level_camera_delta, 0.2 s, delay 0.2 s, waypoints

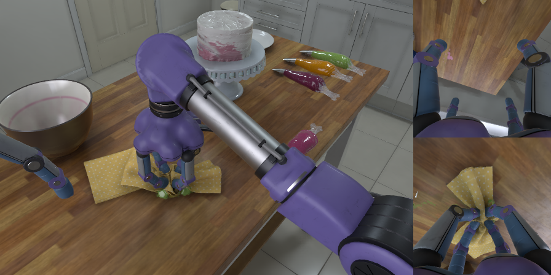R -73 511 471, -3 100 3, -77 0 -63, 14, tips 0 -16 178, 17 0 178, 0 17 178, -19 0 178. L -283 326 229, 0 100 0, 88 0 47, 195, tips 0 110 179, 110 0 179, 0 -110 179, -110 0 179. Camera 1434, 0 65 76, 100 0 0

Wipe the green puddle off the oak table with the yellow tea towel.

R500502499500500500487t500517490i476500485m500475484r525500485 L500500500
